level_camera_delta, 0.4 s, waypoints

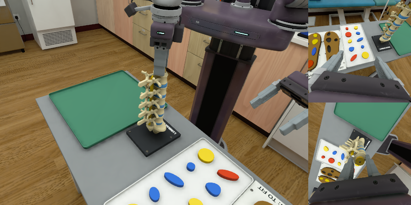R 35 255 468, 1 100 0, 20 0 98, 36. L 313 316 360, -72 65 -24, -27 5 96, 94. Base. Camera 532, 4 63 77, 100 -6 0

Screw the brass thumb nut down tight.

R500500500500395500500 L500500500500500500500 B500500500
